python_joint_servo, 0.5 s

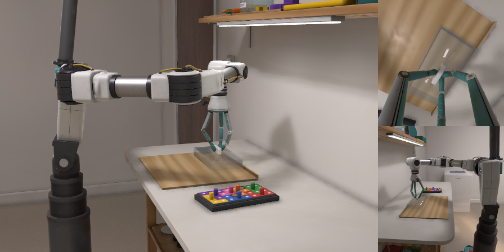R joints 99 33 -88 89 -89 93 -132, 576 -78 70, 0 0 -100, 99 13 0, 6, tips 0 -17 198, 4 4 197, -4 4 196. Torso joints 250. Camera 202 -1790 506, 15 97 -19, 99 -15 -1
arm.servo_j([1.728, 0.582, -1.538, 1.552, -1.555, 1.618, -2.306])
arm.gripper.move(0.006)
arm.move_thumb(0.000, -0.017, 0.198)
arm.move_index(0.004, 0.004, 0.197)
arm.move_middle(-0.004, 0.004, 0.196)
torso.move(0.250)

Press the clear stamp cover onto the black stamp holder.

arm.servo_j([1.778, 0.873, -1.526, 1.634, -1.520, 1.665, -2.012])
arm.gripper.move(0.024)
arm.move_thumb(0.000, 0.010, 0.188)
arm.move_index(-0.013, -0.018, 0.185)
arm.move_middle(0.013, -0.017, 0.185)
